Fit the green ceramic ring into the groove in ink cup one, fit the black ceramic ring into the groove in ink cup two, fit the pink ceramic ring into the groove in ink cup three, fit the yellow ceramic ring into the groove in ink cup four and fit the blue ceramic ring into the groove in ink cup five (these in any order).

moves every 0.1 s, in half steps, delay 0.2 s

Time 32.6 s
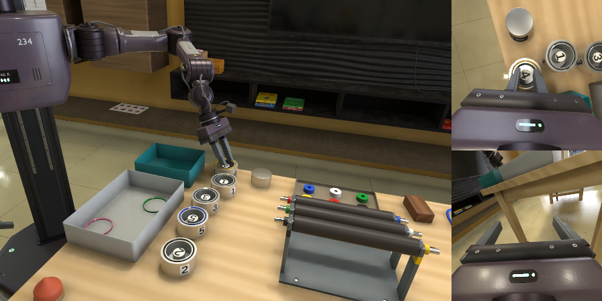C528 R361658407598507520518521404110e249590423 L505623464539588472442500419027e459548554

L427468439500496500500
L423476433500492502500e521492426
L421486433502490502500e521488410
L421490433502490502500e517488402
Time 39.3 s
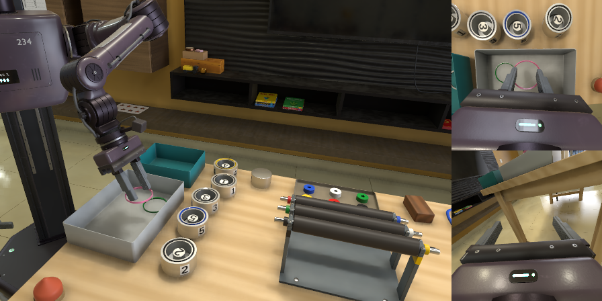C528 R361658407598507520518521404110e249590423 L459615408540590481456500410041e451524489

L596506541500514500500e537528566
L592512541500512500500e531532558
L576520535500508500500e522534544
L560526527
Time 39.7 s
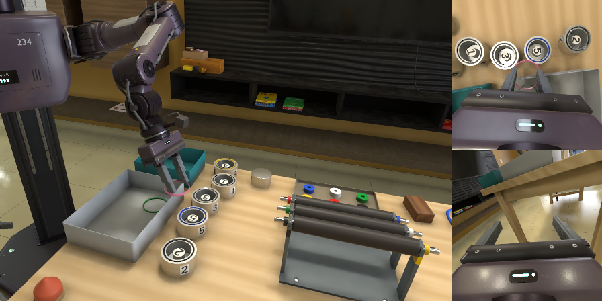C528 R361658407598507520518521404110e249590423 L480616417537590477447500415041e459529504

L538526518
L520522510
L508516506
L500506502
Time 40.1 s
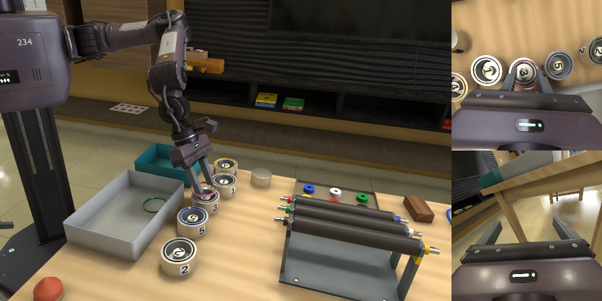C528 R361658407598507520518521404110e249590423 L492622422536590476445500417041e462533508

hold
L498500500
hold
L498498502
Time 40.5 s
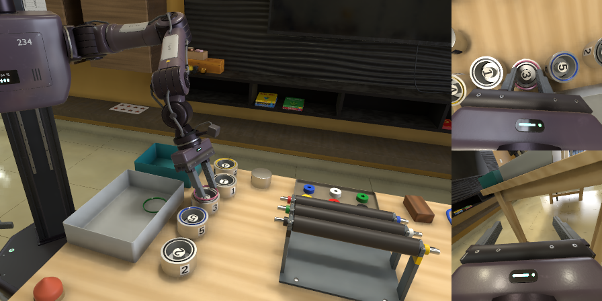C528 R361658407598507520518521404110e249590423 L493623422537590476445500416041e462534508

L498498502
L498500502
L498504502
L498506502
L498506502
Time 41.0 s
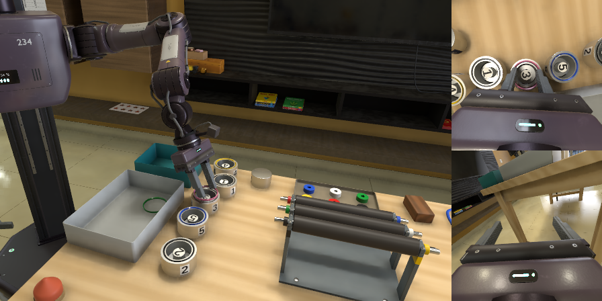C528 R361658407598507520518521404110e249590423 L493624422537590476445500416041e462534508

L498504502
L498504502
hold
hold
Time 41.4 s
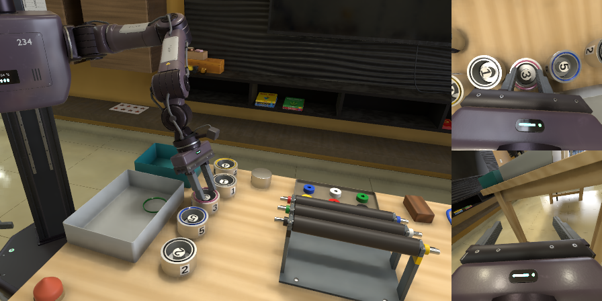C528 R361658407598507520518521404110e249590423 L493625422537590476445500416041e462535508

L498500502500500500490
L498498502500500500490
L500498502500500500490
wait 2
L498498502500500500496
L498494502
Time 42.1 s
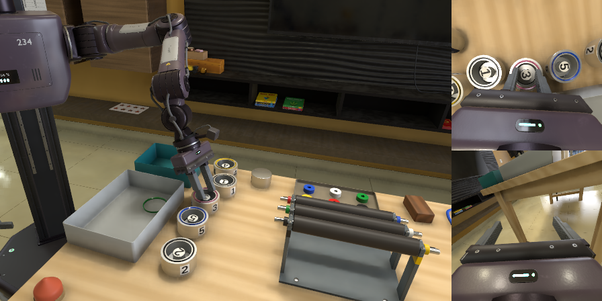C528 R361658407598507520518521404110e249590423 L493625422537590476445500416031e462535508

L494480500
L486462500498502500500
L458454498498508498500
L430454499498516498500
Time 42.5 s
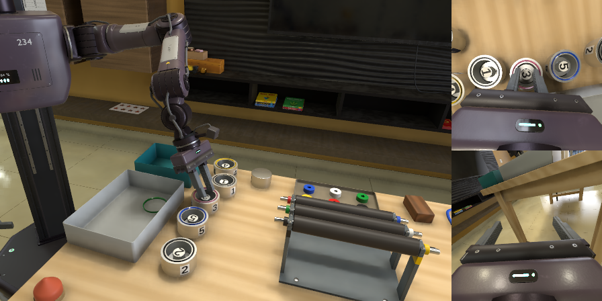C528 R361658407598507520518521404110e249590423 L492623422536590476445500417027e462533509

L410470495498522496500
L402490493498526496500e498488500
L406512495498526498500e498496494
L416530495498524498500e500508490
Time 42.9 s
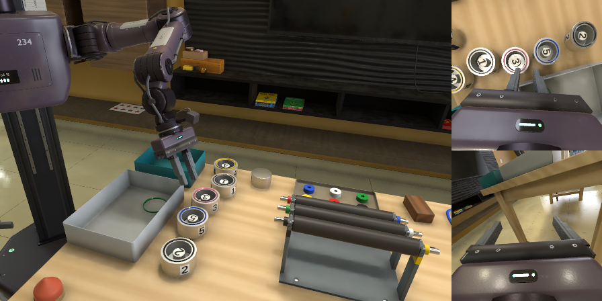C528 R361658407598507520518521404110e249590423 L475615421535589469434500425027e462530512

L440546499498518498500e500516482
L464550498498510500500
L482542500
L492528502
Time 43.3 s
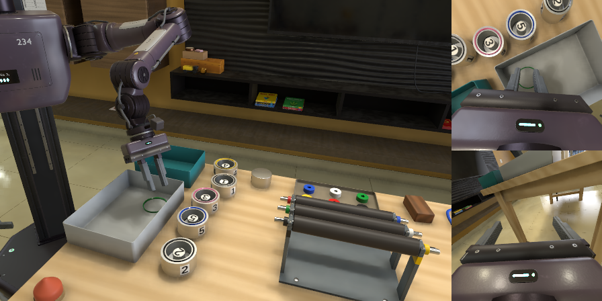C528 R361658407598507520518521404110e249590423 L459623420531588463423500436027e462532509

L498516504
L500508502
hold
hold
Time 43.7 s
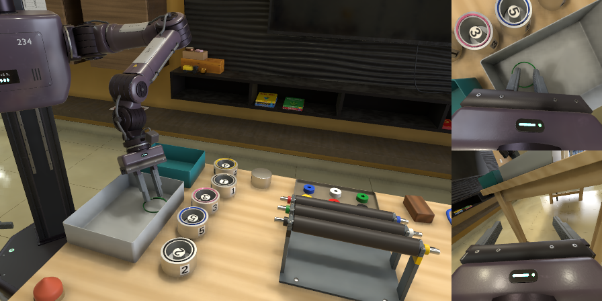C528 R361658407598507520518521404110e249590423 L458629420530588463423500437027e462534508

hold
L500506502
L500514502
L500518502
L498514502
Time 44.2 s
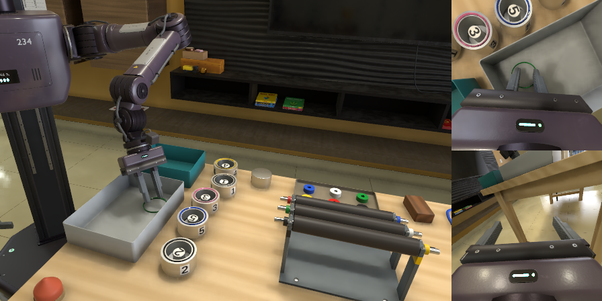C528 R361658407598507520518521404110e249590423 L458630420530588463423500437027e462535508

L498510502
L498504502500502500516
hold
L500498502
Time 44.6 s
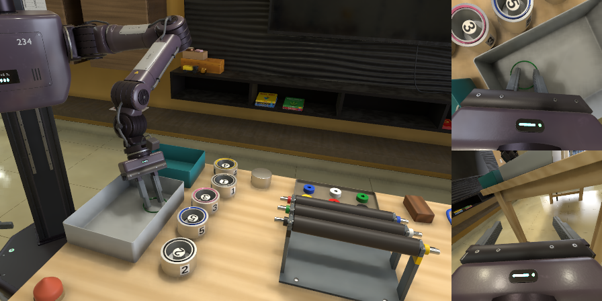C528 R361658407598507520518521404110e249590423 L458633420530588463423500437027e462536507

hold
hold
hold
hold
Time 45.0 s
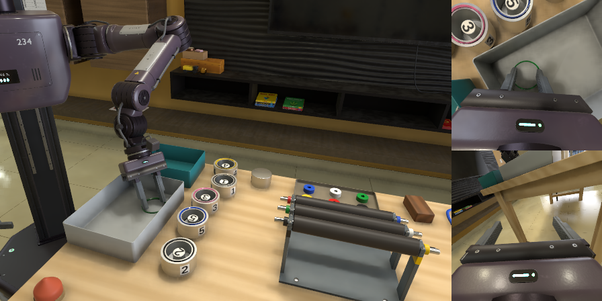C528 R361658407598507520518521404110e249590423 L458633420530588463422500437041e462536507

L500490502
L500482502
L498476502
L498476502
L500486502
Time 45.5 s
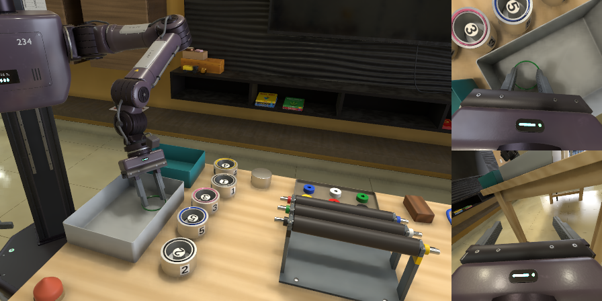C528 R361658407598507520518521404110e249590423 L458630420530588462422500437041e462535508

hold
hold
L500498502
L500494502
L502476502
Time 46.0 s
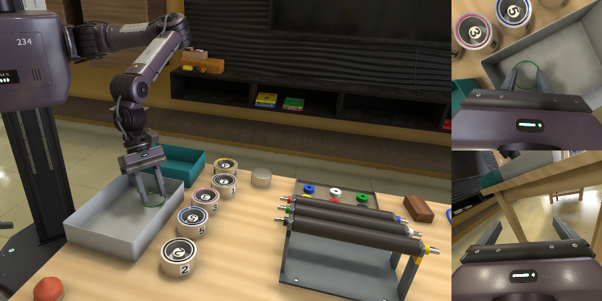C528 R361658407598507520518521404110e249590423 L458628420530588463422500437041e462534508

L510456506
L532442518500496500500
L556436529500492500500e502476546
L578450539500490500500e502484550
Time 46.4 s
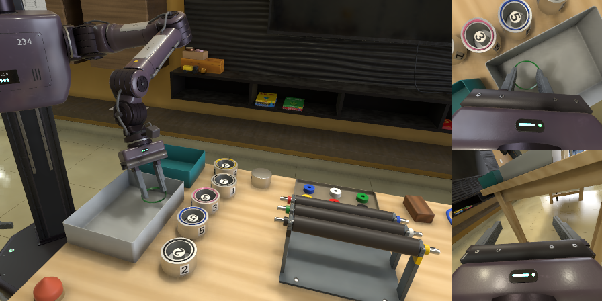C528 R361658407598507520518521404110e249590423 L460622420530588462422500437041e462532513

L592470543500488500500
L596488545500486500500
L598498547500486498500
L594508547500488498500
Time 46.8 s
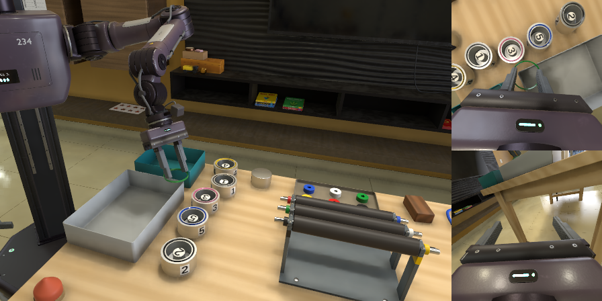C528 R361658407598507520518521404110e249590423 L478612429533588465428500431041e463531525

L588516545500488500500
L572526537500492500500
L554534527
L532534516500498498500
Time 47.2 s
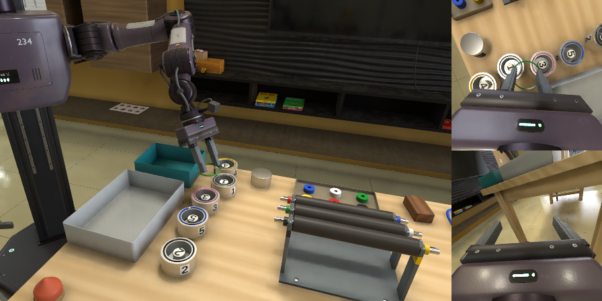C528 R361658407598507520518521404110e249590423 L499615439536588469435500424041e464535532

L514528508
L502518502
L498506502
L498500502
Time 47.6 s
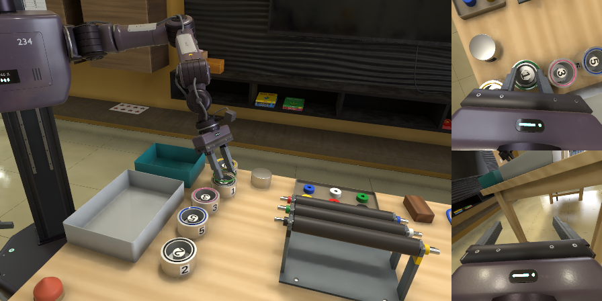C528 R361658407598507520518521404110e249590423 L505623441537588469436500424041e464538532

hold
hold
L498500500
L496504500
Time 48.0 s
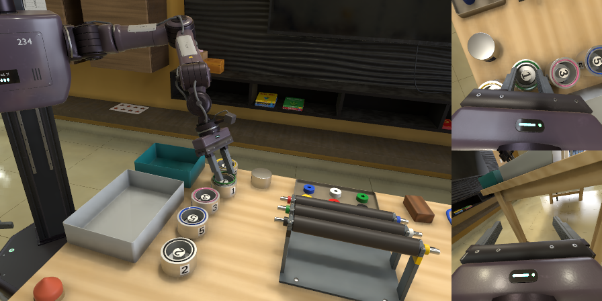C528 R361658407598507520518521404110e249590423 L505623442537587469436500424041e464538532

L498504502
L498504502
L498506502
L498506502
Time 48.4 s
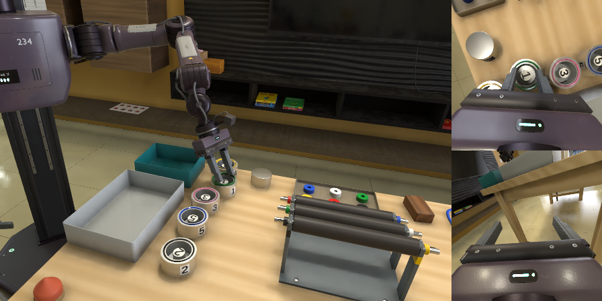C528 R361658407598507520518521404110e249590423 L505625441537587469436500424041e464538532

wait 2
L498500502500500500490
L498500502500500500490
L498498502500500500490
hold
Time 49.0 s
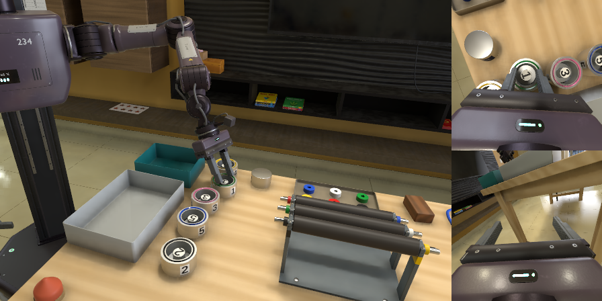C528 R361658407598507520518521404110e249590423 L505625442537587469436500423041e464538532

L500498500500500500497
hold
L498488502
L498468506
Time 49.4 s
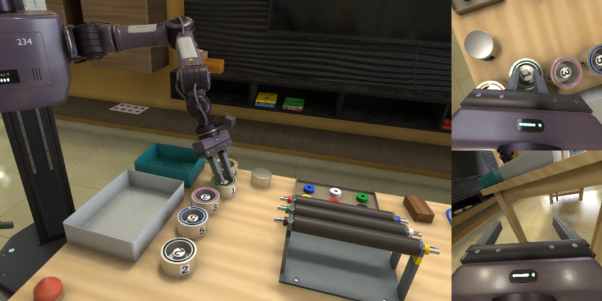C528 R361658407598507520518521404110e249590423 L505625441537588469436500424028e464538532

L498446518500496500540
L494428536498490500540
L495424556498484498540
L493430574500480498540
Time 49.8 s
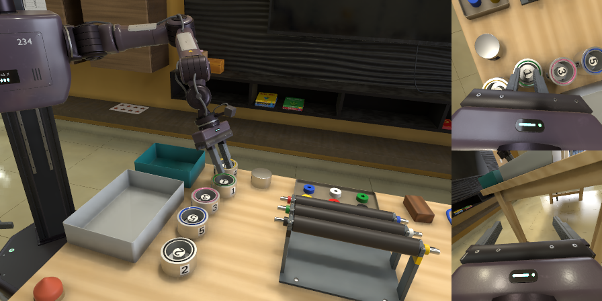C528 R361658407598507520518521404110e249590423 L504615446538587470438500421028e463537538

L493438580500480500540
L493446578500482500540
L495458566500484498540
L494472544502490500535
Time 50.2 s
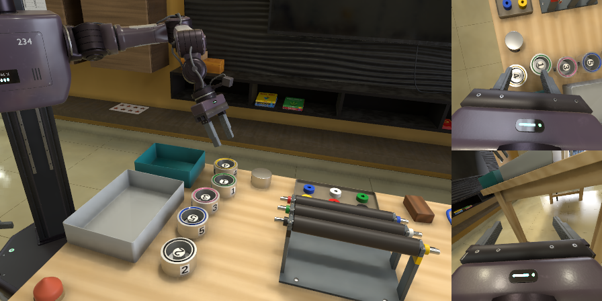C528 R361658407598507520518521404110e249590423 L503601462543587475450499413075e460540552

L496486524502494500500
L498494510
hold
hold
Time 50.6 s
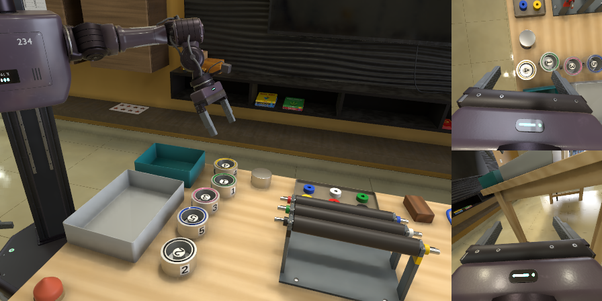C528 R361658407598507520518521404110e249590423 L503597469545587477455500411110e458541556

hold
hold
hold
L498498500
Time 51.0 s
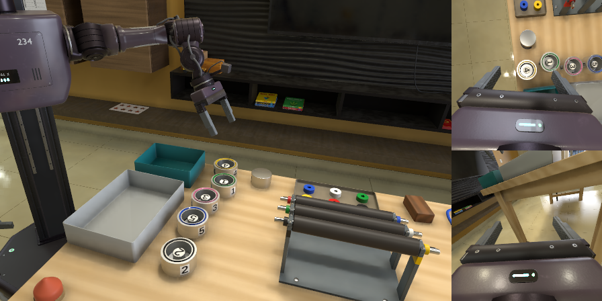C528 R361658407598507520518521404110e249590423 L503597469545587478455500411110e458541556

hold
hold
hold
hold
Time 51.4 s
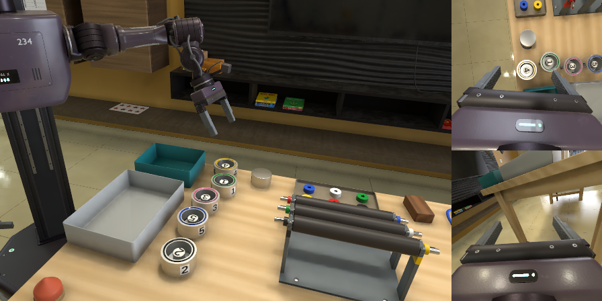C528 R361658407598507520518521404110e249590423 L503597468545587478455500411110e458541556

done
